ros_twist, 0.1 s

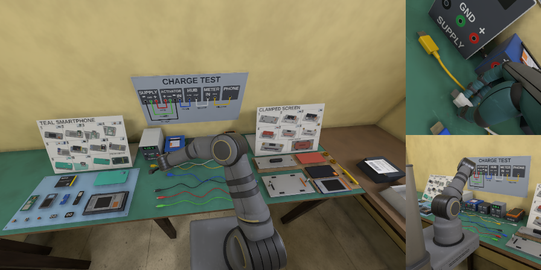R 475 301 12, 0 0 -100, 99 12 0, 10, tips 14 28 105, 20 51 105, 4 50 105. Base. Head -6 44. Camera 21 151 690, 71 -7 -70, -10 -99 0

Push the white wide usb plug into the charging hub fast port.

twist: {linear: {x: 0.000, y: 0.000, z: 0.000}, angular: {x: 0.00, y: 0.00, z: 0.00}}
gripper: {position: 0.000}
thumb: {thumb_x: 0.000, thumb_y: 0.000, thumb_z: 0.000}
index: {index_x: 0.000, index_y: 0.000, index_z: 0.000}
middle: {middle_x: 0.000, middle_y: 0.000, middle_z: 0.000}
cmd_vel: {linear: {x: 0.000, y: 0.000}, angular: {z: 0.00}}
head: {pan: 0.00, tilt: 0.00}
